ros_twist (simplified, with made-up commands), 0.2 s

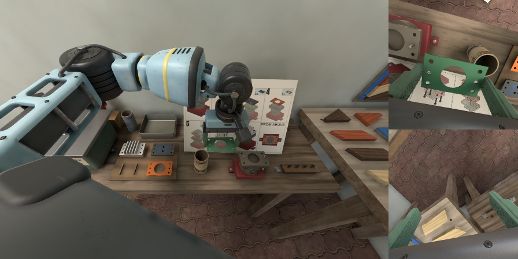R 387 -409 1056, 1 1 -100, 0 100 1, 110. L 483 66 932, 0 0 -100, -41 91 0, 93. Base. Head 24 47. Camera 193 32 1293, 62 28 -73, 41 -91 0

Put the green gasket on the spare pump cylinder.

right_twist: {linear: {x: 0.000, y: 0.000, z: 0.000}, angular: {x: 0.00, y: 0.00, z: 0.00}}
right_gripper: {position: 0.110}
left_twist: {linear: {x: 0.077, y: -0.229, z: -0.009}, angular: {x: 0.00, y: 0.00, z: 0.00}}
left_gripper: {position: 0.089}
cmd_vel: {linear: {x: 0.000, y: 0.000}, angular: {z: 0.00}}
head: {pan: 0.00, tilt: 0.00}
